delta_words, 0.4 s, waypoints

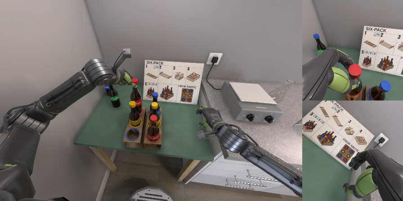R 267 489 364, -1 88 48, -1 -48 88, 44, tips 15 17 124, 24 76 125, 6 76 125, -10 40 66, -22 39 60. L -83 326 449, 53 81 23, 39 1 -92, 19, tips 15 -30 124, 23 -64 126, 6 -64 125, -10 -43 56, -22 -41 51. Base. Head 6 45. Camera 627, 0 70 71, 100 0 0

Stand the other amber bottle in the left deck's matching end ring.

R right 1 down 5 away 9 tipnear 1 ccw 1 close 1t500499500i500500500m500500500r500500501l500500500 L right 1 down 4 away 11 tipaway 0 close 15t503481494i499511497m500508497r500500500l501501501 B504500500
